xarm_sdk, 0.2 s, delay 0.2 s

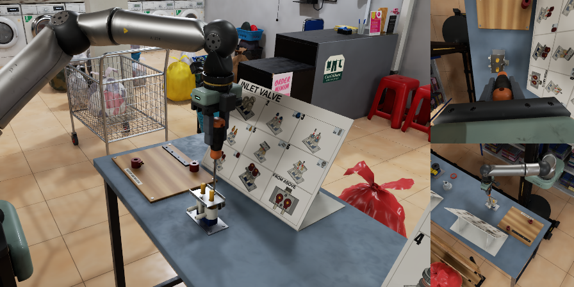R -164 -529 221, 1 0 -100, 12 -99 0, 32. Base. Camera -825 -73 582, 74 -51 -43, -56 -83 3
arm.set_servo_cartesian([-163.6, -529.3, 220.7, -179.9, -0.7, 6.9])
arm.set_gripper_position(244)
base.move(0.0, 0.0, 0.0)

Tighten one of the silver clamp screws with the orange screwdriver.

arm.set_servo_cartesian([-164.7, -530.4, 218.7, -179.7, 0.0, -45.5])
arm.set_gripper_position(202)
base.move(-0.1, 0.0, 0.0)
